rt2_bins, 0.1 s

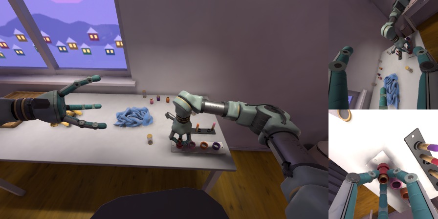R 489 -141 61, 0 -1 -100, 17 -99 1, 19, tips 0 -17 145, 16 9 146, -15 9 145. L 461 162 341, 34 -91 -23, -90 -25 -35, 142, tips 0 82 147, 71 -41 147, -71 -41 147. Base. Camera 111 -10 586, 77 -10 -64, -13 -99 0

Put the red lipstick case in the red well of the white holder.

0 128 128 126 128 128 128 222 128 128 128 128 128 128 128 128 128 128 128 128 128 128 128 0 128 128 128 128 128 128 128 128 128 128 128 128
